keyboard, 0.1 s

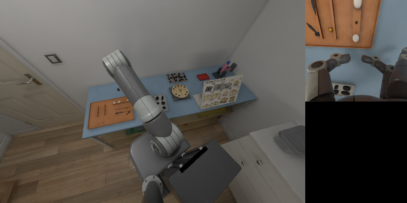R -229 861 634, 0 100 0, -23 0 97, 28, tips 0 -27 158, 30 125 157, 0 24 161, -30 125 157. Base. Head -34 57. Camera 939, 0 83 55, 100 0 0

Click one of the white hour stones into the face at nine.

> a11 f4 s4 x1
